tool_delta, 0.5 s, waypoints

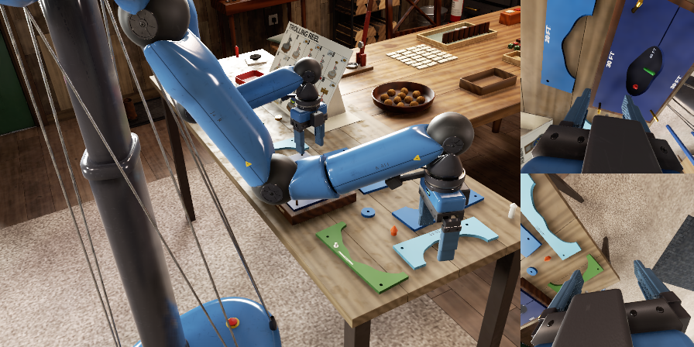R 285 652 743, 0 100 0, 7 0 -100, 94. L 84 727 1258, 0 100 0, -83 0 -55, 59. Base. Camera 830, -4 54 84, 100 8 0

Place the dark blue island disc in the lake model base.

R501499500500500500500 L500499500500500500500 B521503656
